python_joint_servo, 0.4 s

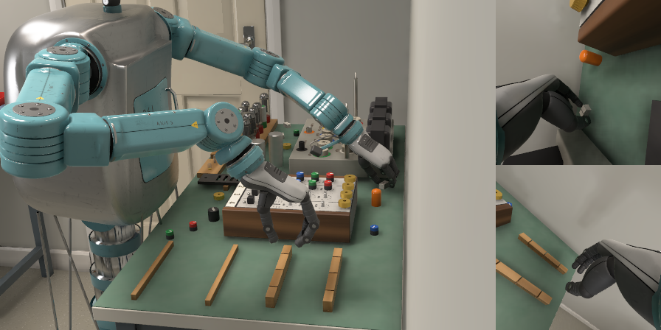R joints 87 75 -90 120 53 -59 56, 486 -331 133, -1 0 -100, 100 0 -1, 30, tips 15 24 124, 24 69 126, 6 69 125. L joints 68 33 -81 83 24 -55 26, 627 203 17, 24 40 -88, -86 52 0, 13, tips 15 -27 124, 15 -66 125, 7 -44 74. Torso joints 307. Base. Camera 675 -1302 643, -23 90 -36, 97 23 -6
right.servo_j([1.516, 1.306, -1.565, 2.101, 0.919, -1.038, 0.983])
right.gripper.move(0.030)
right.move_thumb(0.015, 0.024, 0.124)
right.move_index(0.024, 0.069, 0.126)
right.move_middle(0.006, 0.069, 0.125)
left.servo_j([1.182, 0.574, -1.413, 1.441, 0.426, -0.967, 0.461])
left.gripper.move(0.013)
left.move_thumb(0.015, -0.027, 0.124)
left.move_index(0.015, -0.066, 0.125)
left.move_middle(0.007, -0.044, 0.074)
torso.move(0.307)
base.move(0.000, 0.000, 0.000)

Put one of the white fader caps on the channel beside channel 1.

right.move_index(0.024, 0.070, 0.126)
right.move_middle(0.007, 0.069, 0.125)
left.gripper.move(0.003)
left.move_thumb(0.015, -0.033, 0.124)
left.move_index(0.016, -0.059, 0.125)
left.move_middle(0.006, -0.044, 0.074)
